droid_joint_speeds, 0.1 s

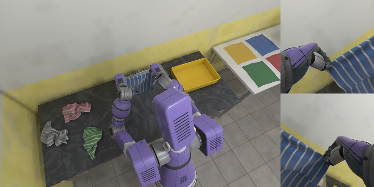R joints 71 18 -30 117 7 -98 35, 575 -113 402, 49 -3 -87, 87 -4 49, 0, tips 15 42 123, 22 52 126, 4 51 125, -13 47 121. L joints 67 15 -21 115 10 -93 24, 586 119 403, 49 -3 -87, -87 4 -49, 0, tips 16 -42 124, 23 -54 127, 7 -51 125, -13 -47 122. Torso joints 499. Base. Camera -34 229 1308, 45 -19 -87, -39 -92 0

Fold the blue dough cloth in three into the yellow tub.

[0.00, 0.00, 0.00, 0.00, 0.00, 0.00, 0.00, 1.00, 0.000, 0.000, 0.000, 0.000, 0.000, 0.000, 0.000, 0.000, 0.000, 0.000, 0.000, 0.000, 0.00, 0.00, 0.00, 0.00, 0.00, 0.00, 0.00, 1.00, 0.000, 0.000, 0.000, 0.000, 0.000, 0.000, 0.000, 0.000, 0.000, 0.000, 0.000, 0.000, 0.000, 0.000, -0.156, 0.00]
